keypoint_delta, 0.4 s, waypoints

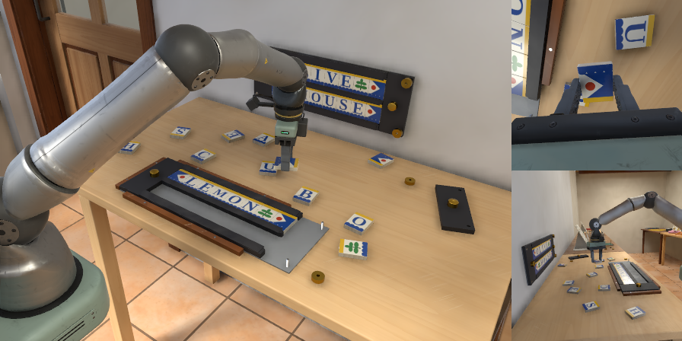R 77 578 968, 0 100 0, 19 -1 98, 44. Base. Camera 1512, 0 53 85, 100 0 0

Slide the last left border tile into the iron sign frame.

R493499383530500511469500487
